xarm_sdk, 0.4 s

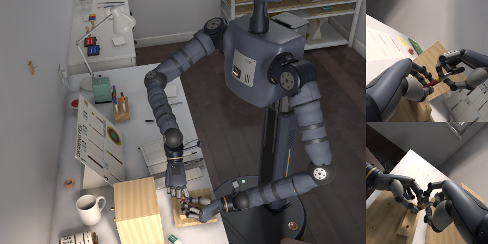R 523 142 121, 3 5 -100, 51 86 6, 0, tips 11 36 107, 26 55 108, 6 44 69, -10 41 63, -22 40 57. L 519 150 88, 53 -85 0, -85 -53 0, 6, tips 15 -34 124, 26 -55 125, 2 -55 125, -10 -42 57, -20 -38 54. Base. Camera 1016 1018 1268, -40 -67 -62, -83 55 -6
right.set_servo_cartesian([523.2, 142.3, 120.9, 176.4, 0.1, 149.5])
right.set_gripper_position(0)
right.move_thumb(11.2, 36.3, 106.8)
right.move_index(25.7, 55.4, 108.1)
right.move_middle(6.5, 43.9, 69.3)
right.move_ring(-9.8, 40.7, 62.8)
right.move_little(-21.6, 40.4, 56.9)
left.set_servo_cartesian([518.9, 149.7, 87.8, 11.1, -89.8, 110.8])
left.set_gripper_position(51)
left.move_thumb(15.0, -34.2, 124.0)
left.move_index(25.9, -54.7, 124.8)
left.move_middle(2.4, -55.3, 124.9)
left.move_ring(-10.0, -42.4, 56.7)
left.move_little(-20.3, -37.8, 54.2)
base.move(0.0, 0.0, 0.0)

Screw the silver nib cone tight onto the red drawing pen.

right.set_servo_cartesian([523.1, 142.4, 120.4, 176.4, 0.0, 149.5])
right.move_thumb(19.1, 41.1, 103.9)
right.move_index(20.8, 50.8, 105.2)
right.move_middle(6.5, 43.9, 68.8)
right.move_little(-21.4, 40.4, 57.0)
left.set_servo_cartesian([519.1, 149.5, 87.9, 11.1, -89.8, 110.8])
left.set_gripper_position(0)
left.move_thumb(18.1, -65.7, 109.8)
left.move_index(20.7, -40.5, 118.0)
left.move_middle(5.3, -38.6, 115.7)
left.move_ring(-10.2, -42.6, 56.2)
left.move_little(-19.7, -38.4, 54.3)
